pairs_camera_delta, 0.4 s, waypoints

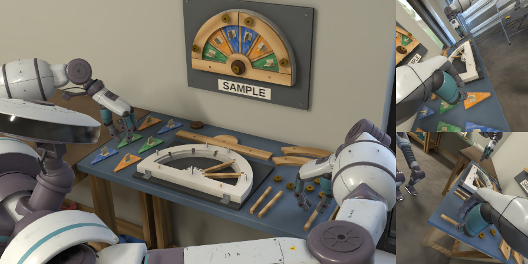R 316 200 1428, 5 88 48, -86 -21 47, 17, tips 22 39 153, 33 77 154, 9 77 154. L -242 18 1703, 14 88 45, -94 -2 35, 4, tips 21 -41 153, 24 -76 155, 9 -54 93. Camera 1755, -5 -88 -48

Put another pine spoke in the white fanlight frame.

R: position x=+3 y=+21 z=+10 grip=+1 thumb thumb_x=+0 thumb_y=+0 thumb_z=+0 index index_x=+0 index_y=+0 index_z=+0 middle middle_x=+0 middle_y=+0 middle_z=+0 | L: position x=+0 y=+0 z=+0 thumb thumb_x=+0 thumb_y=+0 thumb_z=+0 index index_x=+0 index_y=+0 index_z=+0 middle middle_x=+0 middle_y=+0 middle_z=+0
